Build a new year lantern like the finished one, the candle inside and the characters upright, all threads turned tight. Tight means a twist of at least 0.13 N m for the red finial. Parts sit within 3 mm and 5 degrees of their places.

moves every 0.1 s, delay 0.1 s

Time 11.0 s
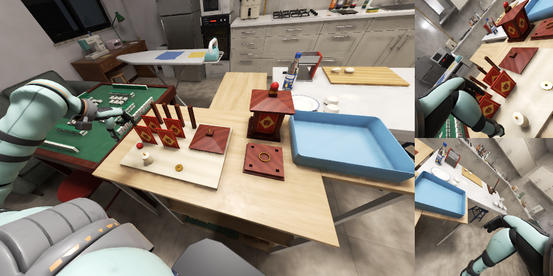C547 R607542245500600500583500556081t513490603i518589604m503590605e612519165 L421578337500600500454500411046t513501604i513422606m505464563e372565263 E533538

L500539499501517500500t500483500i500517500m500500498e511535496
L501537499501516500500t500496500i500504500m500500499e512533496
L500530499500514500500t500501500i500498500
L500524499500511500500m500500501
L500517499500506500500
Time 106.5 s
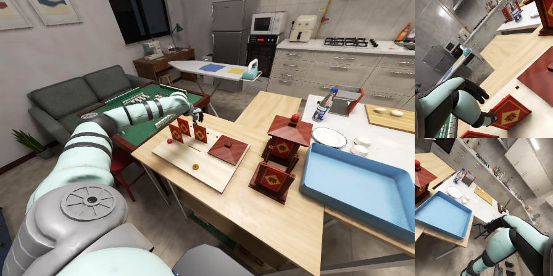C544 R612545253500600500584500555081t513490603i518589604m503590605e617523173 L482612400503600505451506413030t513482605i518440606m503439605e415559328 E533538

L501498498
hold
hold
L500505499t500496500i500505500m500503500
L500513499501500499500t500494500i500507500m500505500
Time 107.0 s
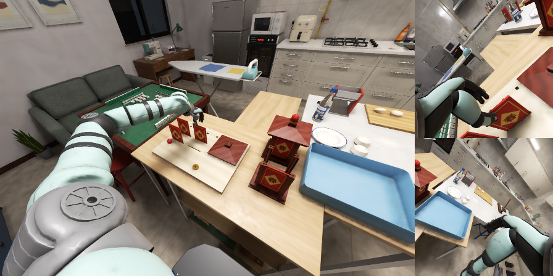C544 R612545253500600500584500555081t513490603i518589604m503590605e617523173 L483612400503600505451506413030t513482605i518440606m503439605e415559328 E533538

L500517499i500507500m500505500
L500518499500500500500t500495500i499507500m500506500
L500514499t500496500i499507500m500506500
L500509499t500495500i500507500m500506500
L500504498t500495500i500508499m500506500
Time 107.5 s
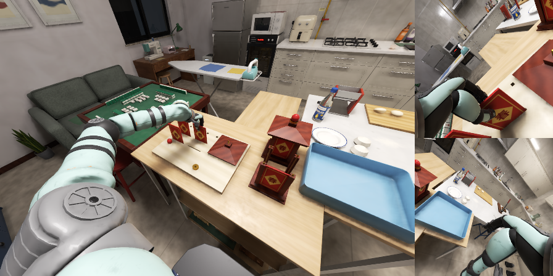C544 R612545253500600500584500555081t513490603i518589604m503590605e617523172 L483621400503600505451506413013t513474605i517450606m503448606e416564328 E533538

Lt500495500i500507499m500506500
Lt500495500m500506500
Lt500495500m500506500
Lt500497499m500501499
Lt501493497i500505498m500501498
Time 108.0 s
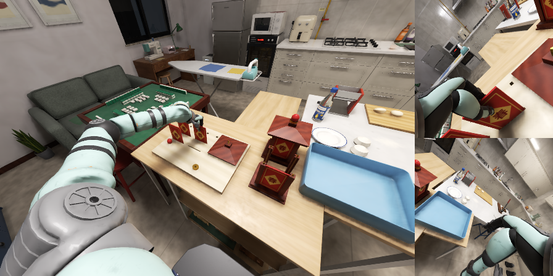C544 R612545253500600500584500555081t513490603i518589604m503590605e617523173 L483622400503600506451507413002t513470605i518456606m503455606e416565328 E533538

Lt501489495i499508496m501502497
Li499508497
L500497499t501490497
L500490499i500507498m500502500
L500481499500501500500t501492498
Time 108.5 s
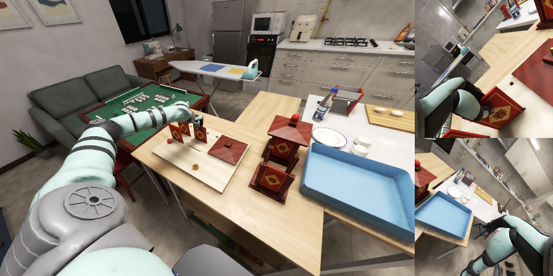C544 R612545253500600500584500555081t513490603i518589604m503590605e617523172 L483622399503600506451506413000t513469604i517457605m504455604e416565328 E533538

L503471496500505500500i500506498
L509463491500510500500
L519461484500514500500t501492498
L527464477500517500500
L533469472500518500500
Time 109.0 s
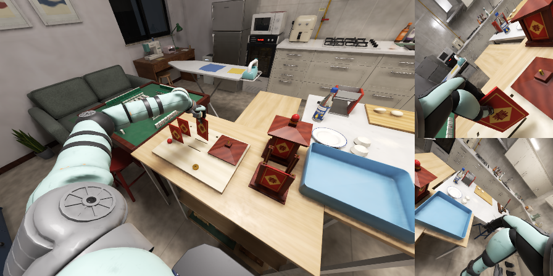C544 R612545253500600500584500555081t513490603i518589604m503590605e617523173 L489605395504600505437507423001t513469605i518457606m504455605e415558328 E533538

L536472470500518500500
L538476469499518500500
L538479469499518500500i499505498m500502499e518496509
L538480468500518499500
L539481467500518499500
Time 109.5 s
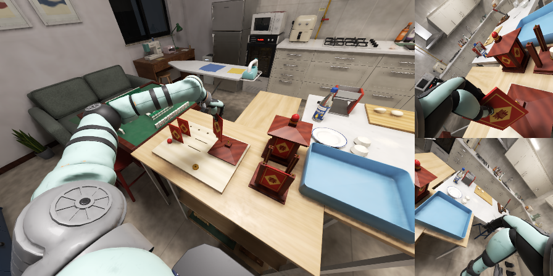C544 R612545253500600500584500555081t513490603i518589604m503590605e617523173 L510592378505600503414506449001t513469605i518457606m504455605e421554332 E533538

L539483468499518500500t502493498
L540484468499518500500
L540484467500518499500
L539484467500517499500
L538484467500517500500
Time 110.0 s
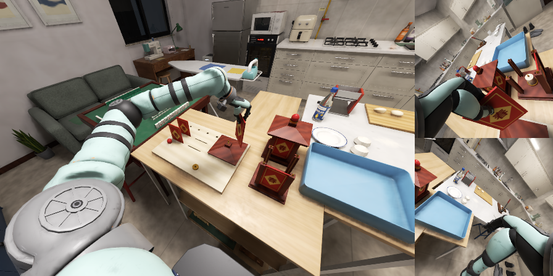C544 R612545253500600500584500555081t513490603i518589604m503590605e617523173 L532583360506600501402506481001t513469605i518457606m504455605e435554336 E533538

L539485467500518500500
L539486468500518499500
L539486467500518499500
L539487467500518500500
L539489467500517500500
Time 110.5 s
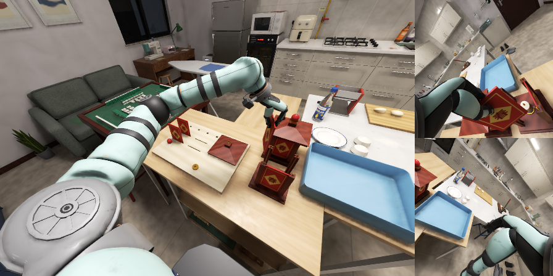C544 R612545253500600500584500555081t513490603i518589604m503590605e617523173 L554576342506600499401506516001t513469605i518457606m504455605e457553338 E533538

L539492468500517499500
L537495469500516499500
L529503475500514500500
L519509483500511500500
L509510491500506499500
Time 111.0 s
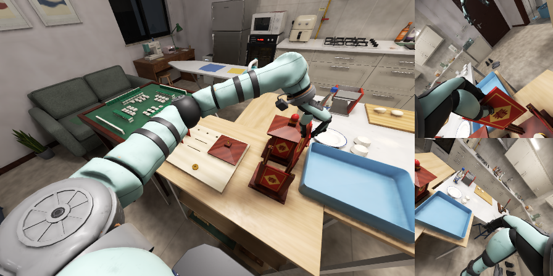C544 R612545253500600500584501555081t513490603i518589604m503590605e616523173 L573575326505600497411505544001t513469605i518457606m504455605e481552333 E533538

L501508497
L497504500
hold
hold
hold
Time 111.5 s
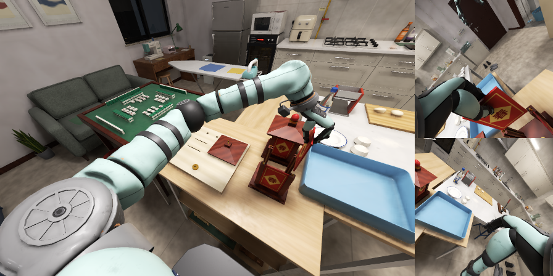C544 R612545253500600500583500555081t513490603i518589604m503590605e617523172 L575579325505600497412506547001t513469605i518457606m504455605e484555331 E533538

hold
hold
hold
hold
hold
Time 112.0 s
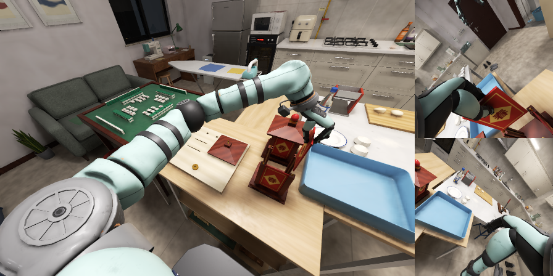C544 R612545253500600500584501555081t513490603i518589604m503590605e616523173 L575579325505600497412506547001t513469605i518457606m504455605e483555332 E533538

Li499506498m500501500
L497499500
hold
hold
hold
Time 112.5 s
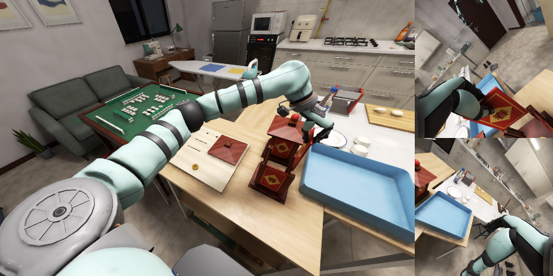C544 R612545253500600500584501555081t513490603i518589604m503590605e616523173 L575579325505600497412506547001t513469605i518457606m504454606e483555332 E533538

L498500499
L498502498499500500500
L498503499
L498503499
L498502499
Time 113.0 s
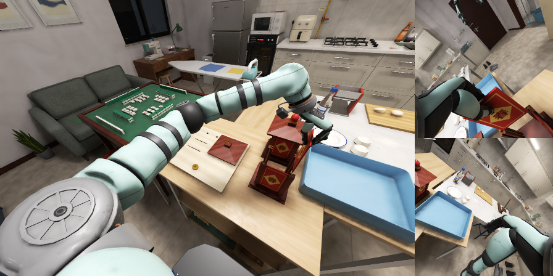C544 R612545253500600500584501555081t513490603i518589604m503590605e616523173 L575580325505600496412506547001t513469605i518457606m504454606e483556332 E533538

hold
hold
hold
hold
hold
